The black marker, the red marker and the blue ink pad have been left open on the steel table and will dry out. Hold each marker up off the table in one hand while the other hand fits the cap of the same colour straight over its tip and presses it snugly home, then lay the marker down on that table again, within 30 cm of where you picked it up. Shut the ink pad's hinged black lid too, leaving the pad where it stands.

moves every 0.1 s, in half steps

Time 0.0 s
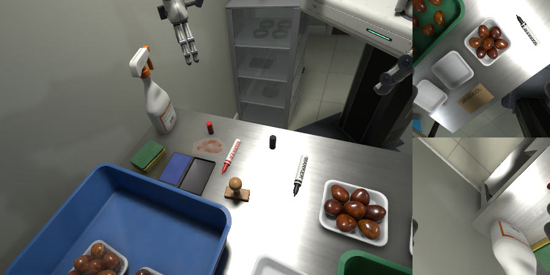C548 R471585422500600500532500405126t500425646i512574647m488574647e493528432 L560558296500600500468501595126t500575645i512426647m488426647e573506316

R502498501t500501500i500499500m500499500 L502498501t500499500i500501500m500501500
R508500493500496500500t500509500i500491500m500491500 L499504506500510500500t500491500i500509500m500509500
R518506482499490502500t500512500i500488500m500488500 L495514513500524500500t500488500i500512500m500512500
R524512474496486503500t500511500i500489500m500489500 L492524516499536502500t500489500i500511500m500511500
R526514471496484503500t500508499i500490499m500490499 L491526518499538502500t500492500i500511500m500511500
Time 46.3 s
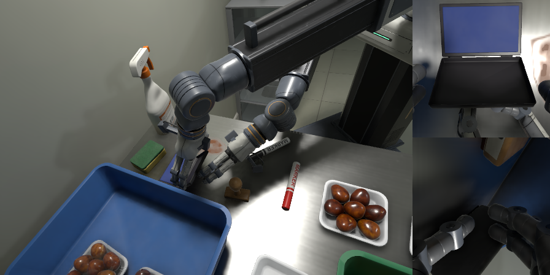C548 R478630333415539465499432427013t500484645i512515646m488515647e543597375 L471622336478597510547502588115t500567646i512436647m488434646e507560342

hold
L502494501t500499500
L502486501
R499496502 L502472501
R491488504 L501448503
R482476509 L503430499
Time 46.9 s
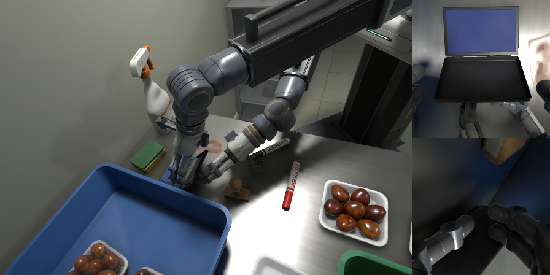C548 R477629334415539465499432427013t500484645i512515646m488515647e542597375 L471616336478597510547502588113t500566646i512436647m488435647e507556342

R478466511 L512432486
R478462511 L523446469
R477466510 L526456457499502502500
R471472512 L526456457
R467480517 L526456457
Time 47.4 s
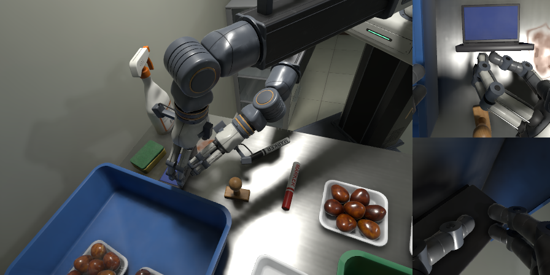C548 R470622336415539465499432427013t500484645i512515646m488515647e536590377 L476603328477597510548503588114t500566646i512436647m488435647e512545336

R466486518 L525458461
R466494518 L517472475
R460502520 L514490487
R470510514
R478512513 L501498503500502500500
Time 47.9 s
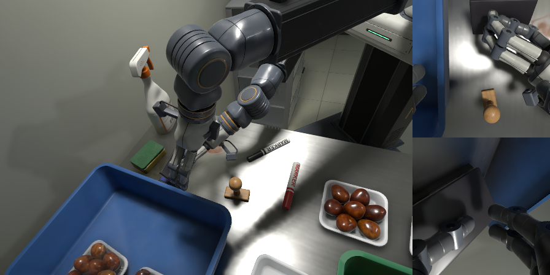C548 R462621340415539465499432427013t500484645i512515646m488515647e529590380 L479598322477597510548503588113t500566646i512436647m488435647e514540331

R481512511
R486512509
R493508505
R498500504
L502496501
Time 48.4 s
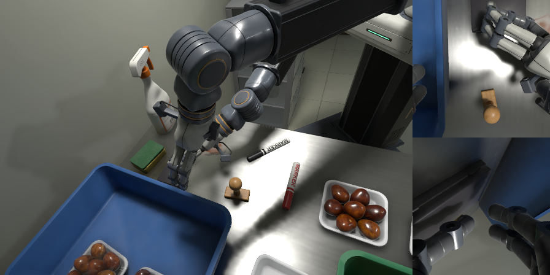C548 R458624341415539465499432427013t500484645i512515646m488515647e526593381 L479598323477597510548502587113t500566646i512436647m488435647e514540331

hold
R503494504t500496500i500504500m500504500 L505496503
R509484509t500487500i500512500m500512500 L522490514
R521472520t500487500i500512500m500513500 L540484523
R541462539 L551482528
R557458556 L551482528
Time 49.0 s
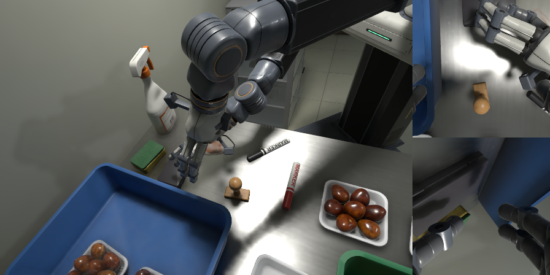C548 R462620345415539465499432427037t500472646i512526647m488526647e530589386 L485596326477597510548503587113t500566646i512436647m488435647e521539334

R560462558i500502500 L551482528
R552470552 L548484525
R534482531 L532490516
hold
hold
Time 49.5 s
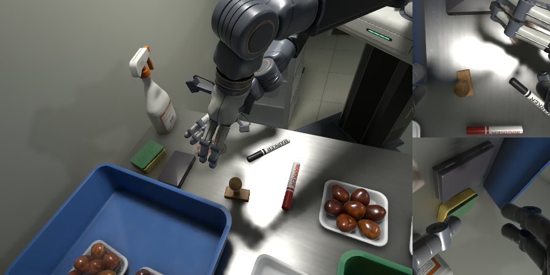C548 R473614355415539465499432427040t500471646i512528647m488528647e540584396 L495593331477597510548503588113t500566646i512436647m488435647e530537339

hold
hold
hold
hold
hold
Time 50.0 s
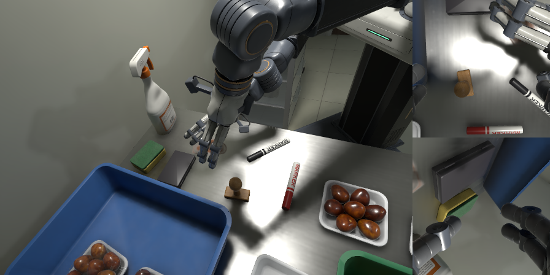C548 R473614355415539465499432427040t500471646i512528647m488528647e540584396 L494593331477597510548502587113t500566646i512436647m488435647e529537339

hold
hold
hold
hold
hold
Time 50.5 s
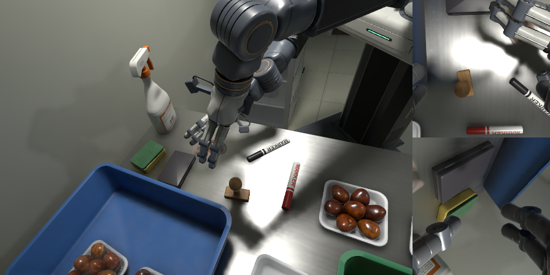C548 R473614355415539465499432427040t500471646i512528647m488528647e540584396 L494593331477597510548502587113t500566646i512436647m488435647e529537339

done
